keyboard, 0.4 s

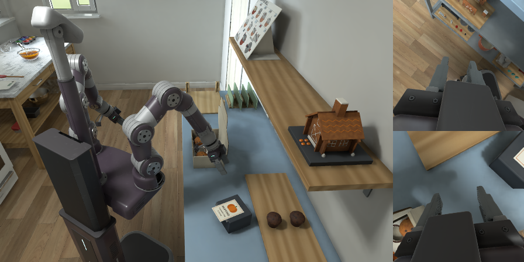R 135 865 930, 47 87 -13, -23 -2 -97, 69. L -417 860 1289, 48 82 32, 55 1 -84, 38. Base. Camera 997, 0 58 82, 100 0 0

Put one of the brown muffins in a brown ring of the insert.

R> d61 f4 s72 i1 e7
